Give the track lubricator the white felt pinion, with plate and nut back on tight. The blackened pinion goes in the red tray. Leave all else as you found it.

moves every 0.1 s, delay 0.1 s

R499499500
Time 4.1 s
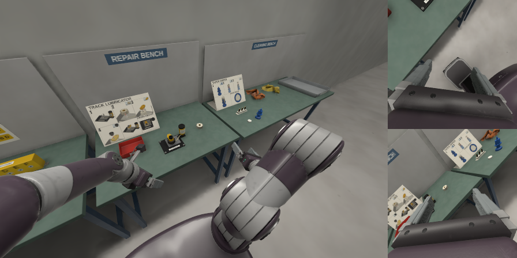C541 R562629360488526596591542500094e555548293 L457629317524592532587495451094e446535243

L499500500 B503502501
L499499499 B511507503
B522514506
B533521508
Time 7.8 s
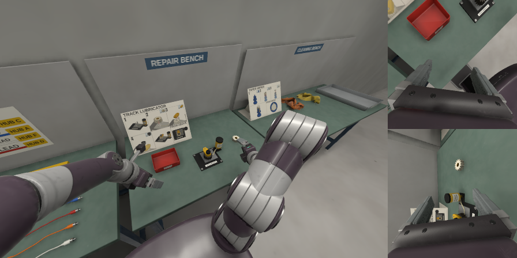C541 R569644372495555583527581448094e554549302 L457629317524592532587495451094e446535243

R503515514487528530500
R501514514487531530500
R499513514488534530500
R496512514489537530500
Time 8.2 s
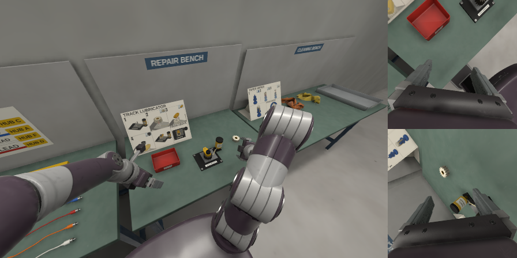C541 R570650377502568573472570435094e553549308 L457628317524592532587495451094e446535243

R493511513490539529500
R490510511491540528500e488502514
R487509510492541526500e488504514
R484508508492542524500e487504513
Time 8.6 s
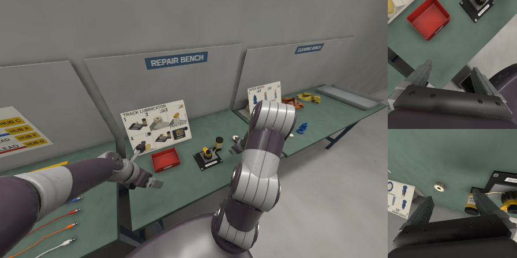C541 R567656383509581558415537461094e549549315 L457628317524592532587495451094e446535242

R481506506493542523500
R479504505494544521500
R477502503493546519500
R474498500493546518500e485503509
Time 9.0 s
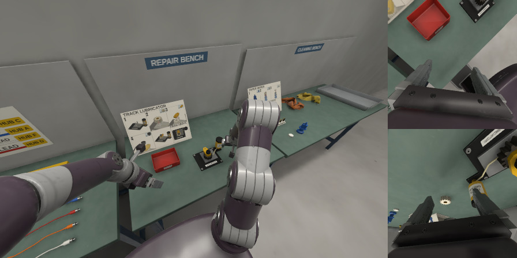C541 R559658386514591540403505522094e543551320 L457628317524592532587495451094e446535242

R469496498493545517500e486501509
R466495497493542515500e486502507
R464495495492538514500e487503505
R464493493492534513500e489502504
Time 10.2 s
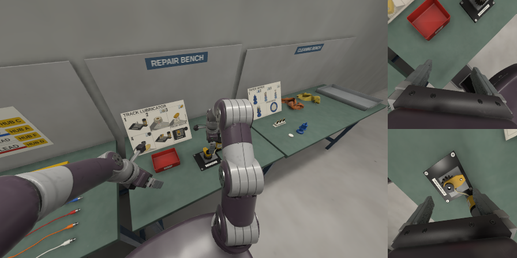C541 R525653381500600500492500600094e529554325 L458629317524592532587495451094e446535243

hold
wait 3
R500498499
hold
R500498498
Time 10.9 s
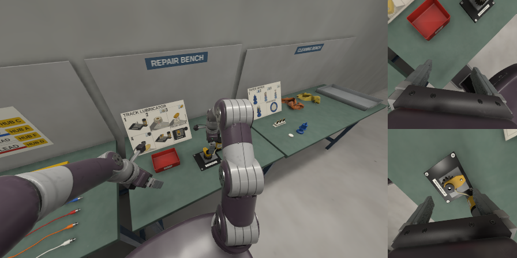C541 R525653381500600500493500600094e529553325 L458629317524592532587495451094e446535243

hold
hold
R498510497500499499460
R497521495499499499460
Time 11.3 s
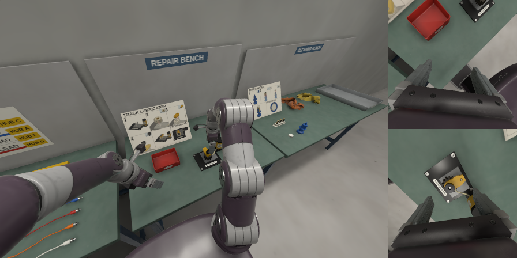C541 R525653380500600500493500600091e529554326 L458629317524592532587495451094e446535243

R497524495499499499468
R498522496500499500500
R499519497
R499515498
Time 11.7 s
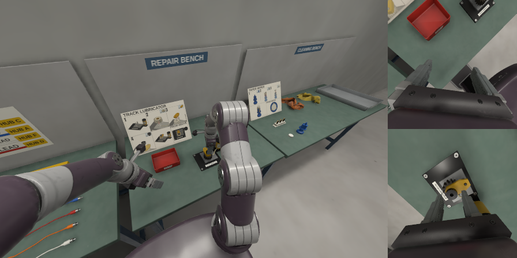C541 R524664379501600499491501600044e528558330 L458629316524592532587495451094e446535242

R499507499
R500501499
hold
R500499498500500500460
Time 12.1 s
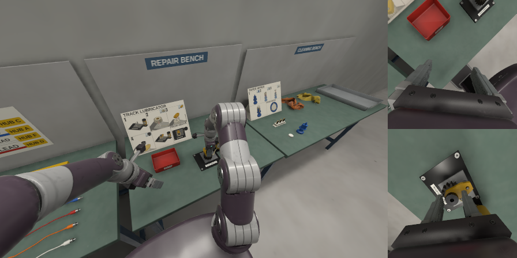C541 R524667379501600499491501600044e528559331 L458629317524592532587495451094e446535243

R500499499500500500460
R500499499500500500472
hold
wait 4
R500499499500477500500
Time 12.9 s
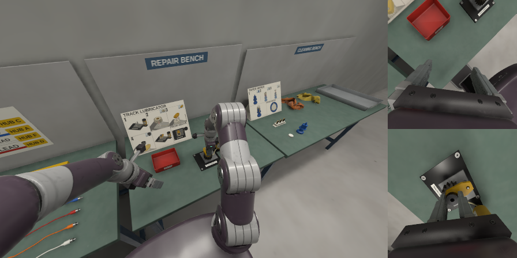C541 R524667379500600499491501600028e528559331 L458629317524592532587495451094e446535243

R500499499500454500500
R500499499500446500500
R500499499500446500500
R500499499500446500500
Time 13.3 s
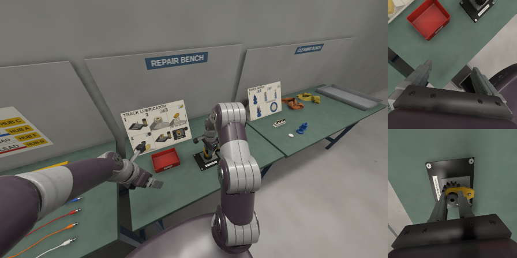C541 R524667379501600499441501581028e528559331 L458629317524592532587495451094e446535243

R500499499500446500500
R500499499500446500500
R500499499500445500500
R500499499500445500500
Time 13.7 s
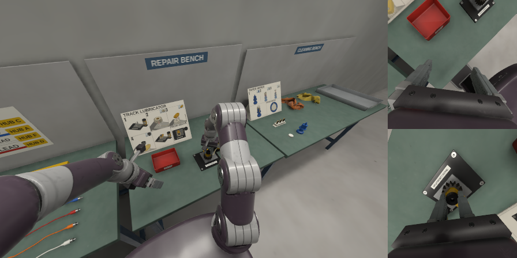C541 R524667379500600499401500513028e528559331 L458629317524592532587495451094e446535243

R500499499500446500500
R500499499500446500500
R500499499500446500500
R500499499500446500500
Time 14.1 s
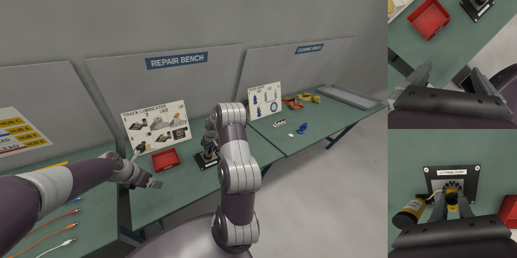C541 R524667379500600499423500436028e528559330 L458629317524592532587495451094e446535243

R500499499500446500500
R500500499500446500500
R500500499500446500500
R500500499500446500500
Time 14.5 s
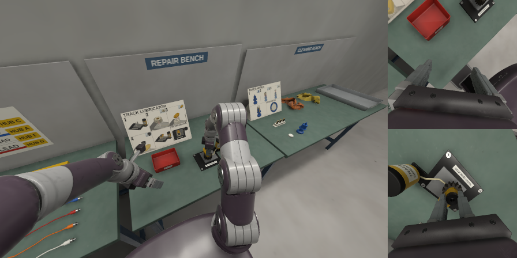C541 R524667379500600499494499400028e528559330 L458629317524592532587495451094e446535243

R500500499500445500500
R500500499500445500500
R500500499500446500500
R500500499500446500500
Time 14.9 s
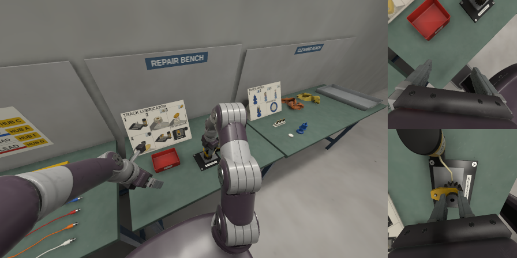C541 R524667379500600499576499435028e528560331 L458629317524592532587495451094e446535243

R500500499500449500500
R500500499500468500500
hold
hold
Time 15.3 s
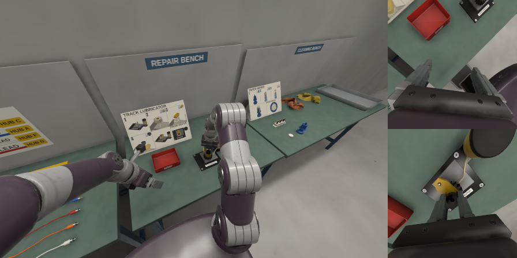C541 R524667379500600499599500488028e528560331 L458629317524592532587495451094e446535243

hold
R500500499500523500514
R500500499500547500508
R500500499500556500500
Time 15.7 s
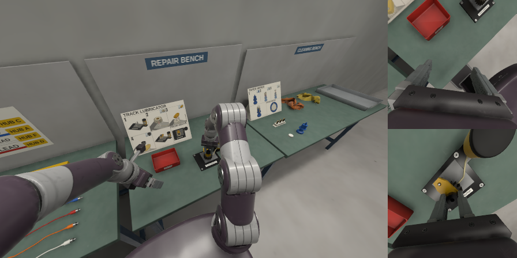C541 R524667379500600499597500476039e528560331 L458629317524592532587495451094e446535243

R499499499500556500500
R499498499500555500500
R500498499500555500500
R500499499500555500500
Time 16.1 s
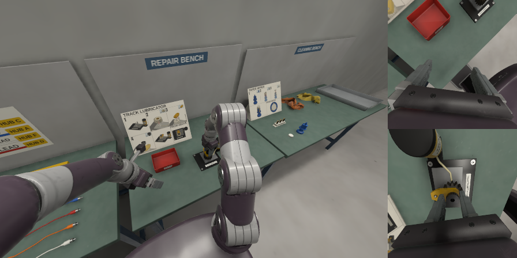C541 R524667379500600499537499407036e528560330 L458629317524592532587495451094e446535243

R500499499500556500500
R500499499500556500500
R500499499500555500500
R500499499500555500500
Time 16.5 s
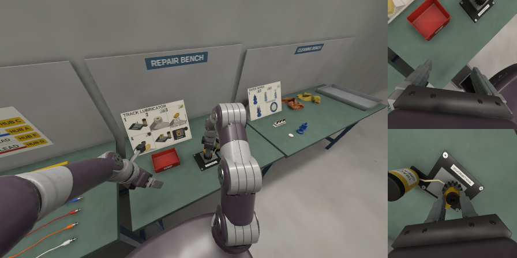C541 R524667379500600499456499410036e528560330 L458629317524592532587495451094e446535243

R500499499500556500500
R500499499500556500500
R500499499500555500500
R500499498500555500500
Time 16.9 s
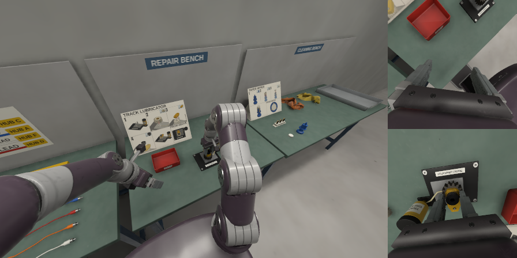C541 R524667379500600500407500463036e528560330 L458629317524592532587495451094e446535243

R500499498500555500500
R500499499500556500500
R500499499501556500500
R500499499501555500500
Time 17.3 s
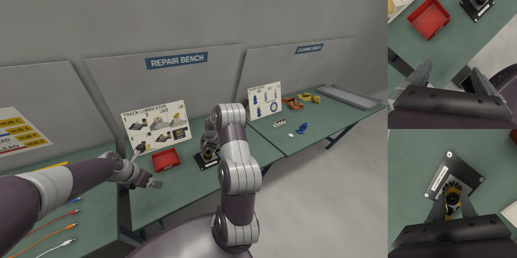C541 R524667379501600499415501553036e528560330 L458629317524592532587495451094e446535243

R500499498500555500500
R500499498500555501500
R500499499501556500500
R500499499500556500500
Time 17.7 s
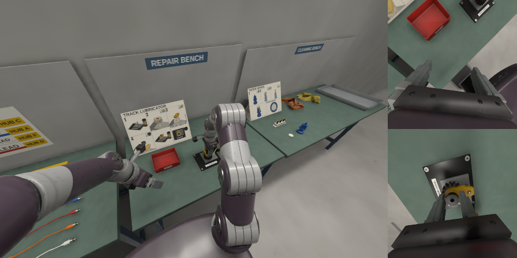C541 R524667379501600499472501596036e528560330 L458629317524592532587495451094e446535243

R499499499500555500500
R500499499500555500500
R500499499501556500500
R500499499501556500500
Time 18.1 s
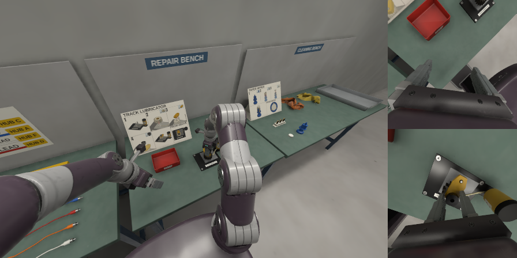C541 R524667379501600498553501585036e528560330 L458629317524592532587495451094e446535243

R499498498500547500464
R500498499500509500500
R500499499500468500500
R500499499500447500500
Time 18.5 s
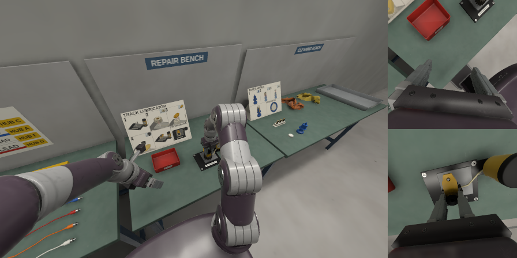C541 R524667379500600498586501551028e528560330 L458629317524592532587495451094e446535243

R500499499500443500500
R500499499500444500500
R500499499500445500500
R500499499500445500500
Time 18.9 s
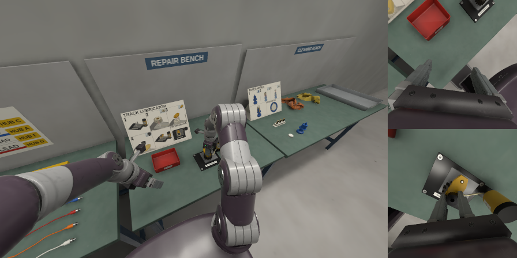C541 R524667379501600499519501598028e528560330 L458629317524592532587495451094e446535243

R500499499500444500500
R500499499500444500500
R500499499500445500500
R500499499500445500500
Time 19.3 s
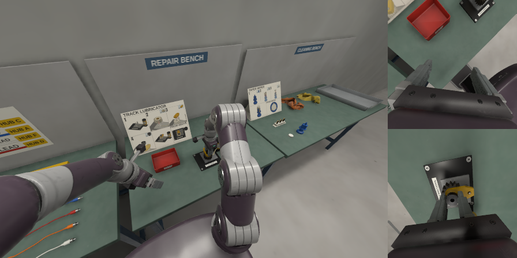C541 R524667379501600499440501580028e528560330 L458629317524592532587495451094e446535243

R500499499500444500500
R500499499500444500500
R500499499500445500500
R500499499500445500500
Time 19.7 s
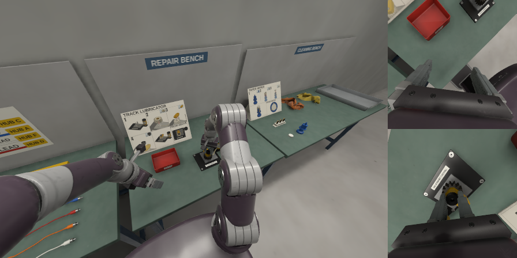C541 R524667379501600500402501519028e528560330 L458629317524592532587495451094e446535243

R500499499500445500500
R500499499500444500500
R500499499500444500500
R500499499500444500500
